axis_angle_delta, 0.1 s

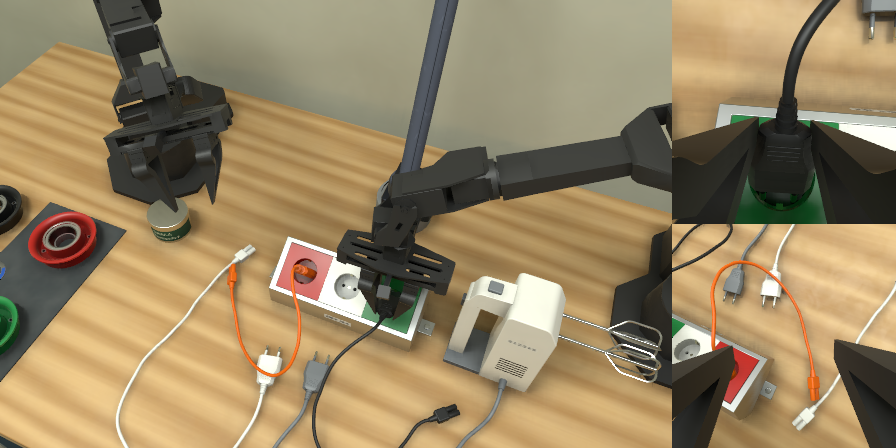R 281 -209 243, 32 39 -86, 45 -87 -22, 48. L 247 52 90, 17 1 -99, 2 -100 -1, 25. Camera 652 152 788, -58 -25 -78, -39 92 -1

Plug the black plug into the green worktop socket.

right gripper: 4.8
left position: -0.5 -0.1 1.0; rotation: -0.37 -0.62 0.69 0.4; gripper: 2.0
